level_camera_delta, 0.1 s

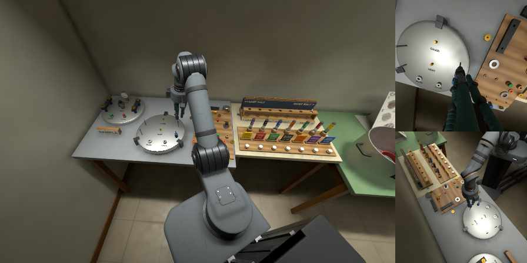R -117 674 672, -14 99 1, 55 7 83, 24. Base. Head -28 51. Camera 832, 0 78 63, 100 0 0

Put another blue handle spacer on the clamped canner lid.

R500514500500500500491 B500500500
